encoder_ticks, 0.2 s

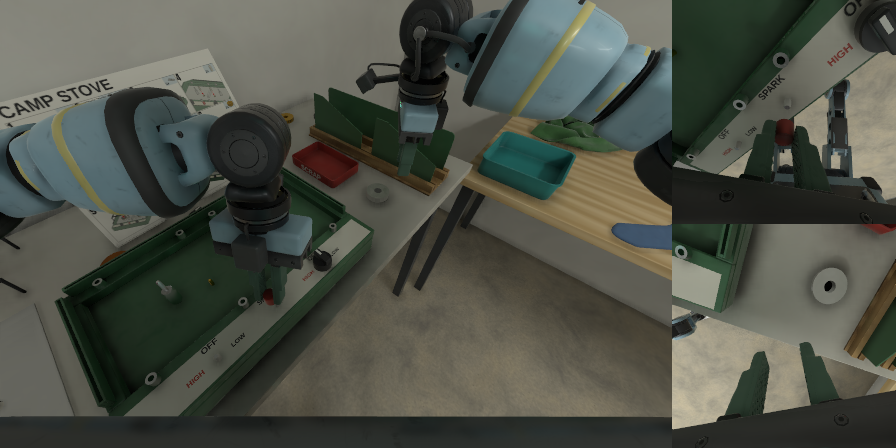R joints 124 22 -88 74 -85 97 -30, 590 -127 1032, 1 -1 -100, 99 -14 1, 32. L joints 116 29 -85 115 110 -99 -104, 353 94 981, -31 6 -95, -21 -98 1, 17. Torso joints 417. Base. Head 0 49. Camera 186 0 1321, 65 0 -76, 0 -100 0
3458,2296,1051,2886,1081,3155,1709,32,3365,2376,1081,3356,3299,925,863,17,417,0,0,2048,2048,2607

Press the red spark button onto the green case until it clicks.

3457,2297,1051,2887,1081,3155,1708,32,3356,2373,1076,3357,3287,933,863,0,417,0,0,2048,2050,2606
